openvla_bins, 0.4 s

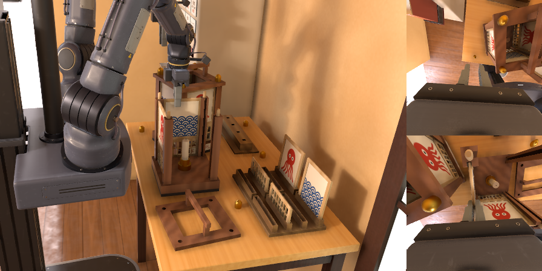R -85 -108 1360, -6 89 44, 26 44 -86, 5. L -152 -354 1580, -6 89 45, 32 44 -84, 20. Base. Camera 756, 6 -89 -44

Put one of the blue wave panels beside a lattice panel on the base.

128 128 128 128 128 128 55 128 128 128 128 128 128 47 128 128 128
